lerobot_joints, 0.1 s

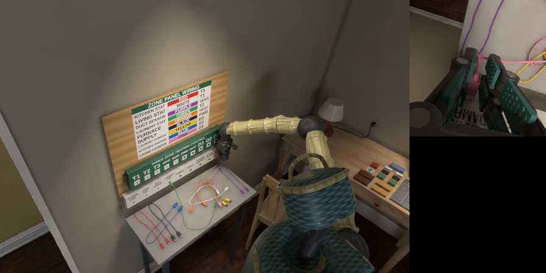R joints 112 20 44 76 -64 -61 21, 911 -149 141, 7 -7 -99, -36 93 -10, 15. Torso joints 677. Camera -235 454 1332, 72 -29 -63, -34 -94 5
{"j1.pos": 111.9, "j2.pos": 20.1, "j3.pos": 43.6, "j4.pos": 76.2, "j5.pos": -63.6, "j6.pos": -60.7, "j7.pos": 20.9, "grip.pos": 13, "t1.pos": 676.6}

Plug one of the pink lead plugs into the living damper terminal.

{"j1.pos": 111.8, "j2.pos": 20.1, "j3.pos": 43.8, "j4.pos": 75.9, "j5.pos": -64.0, "j6.pos": -59.5, "j7.pos": 21.0, "grip.pos": 6, "t1.pos": 676.6}
